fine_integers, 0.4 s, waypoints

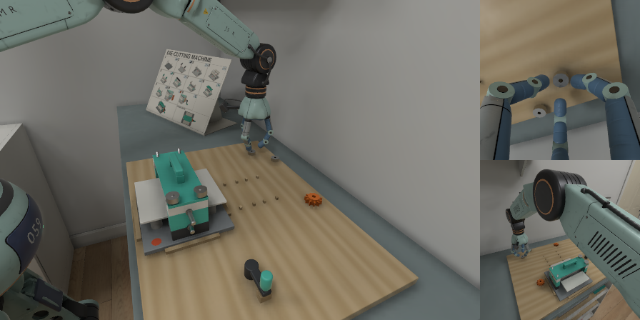R 647 124 899, 0 0 -100, 80 60 0, 32, tips 0 -24 146, 21 12 147, -21 12 147. Base. Camera 308 -504 1237, 37 79 -49, 91 -41 3
64735,12446,89853,-14119,-28064,45,3229,0,-2407,14637,2095,1218,14686,-2069,1241,14656,0,0,0

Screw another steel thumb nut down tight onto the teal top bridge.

64682,12573,87517,-14137,-28041,-17,3246,0,-2354,14636,2144,1142,14680,-2129,1248,14625,16,-2,0
